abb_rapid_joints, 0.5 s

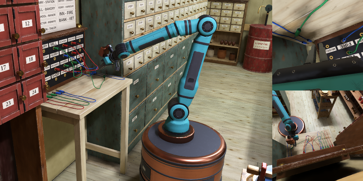R joints -20 -16 131 -48 26 70, 602 122 89, 76 -7 -65, 18 98 11, 11. Camera -354 1794 678, 35 -86 -36, -92 -39 4
MoveAbsJ [-20.1,-16.2,131.0,-47.6,26.0,69.7], vmax, fine, tool0;
g_MoveTo 11.0;

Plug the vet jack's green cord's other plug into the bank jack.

MoveAbsJ [-26.5,-11.8,133.4,-62.6,48.0,99.4], vmax, fine, tool0;
g_MoveTo 28.6;
